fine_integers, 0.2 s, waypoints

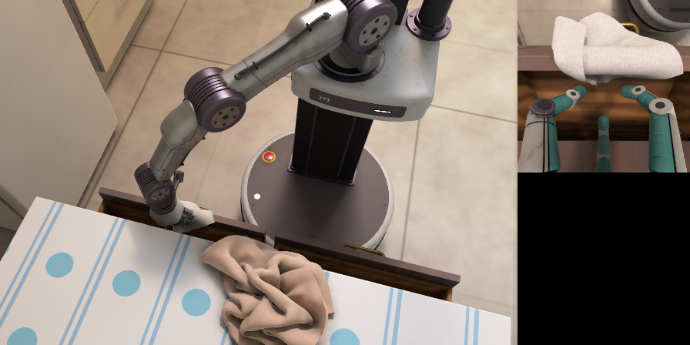R 362 -320 579, 0 0 -100, 50 87 0, 50, tips 0 -32 123, 28 16 123, -28 16 123. Camera 729 3 1639, -46 -13 -88, -26 97 -1
36227,-31962,57907,-8070,-30354,-5,5035,0,-3183,12272,2757,1592,12290,-2767,1597,12287

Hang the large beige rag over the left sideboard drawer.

35737,-31981,60753,-8082,-30389,98,5083,0,-3177,12259,2835,1659,12311,-2865,1684,12255
